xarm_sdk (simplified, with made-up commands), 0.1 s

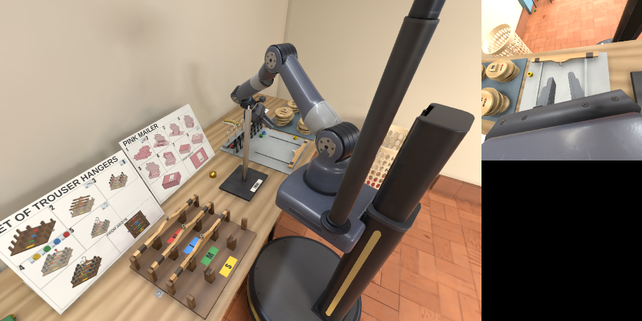R 477 -194 178, -63 -44 -64, -53 85 -7, 28. Base. Camera -173 708 776, 55 -58 -60, -71 -71 4
arm.set_servo_cartesian([476.9, -194.2, 178.1, -174.2, -49.8, -152.6])
arm.set_gripper_position(214)
base.move(0.0, 0.0, 0.0)

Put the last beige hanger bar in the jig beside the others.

arm.set_servo_cartesian([442.9, -233.4, 144.5, -176.9, -49.4, -157.6])
arm.set_gripper_position(237)
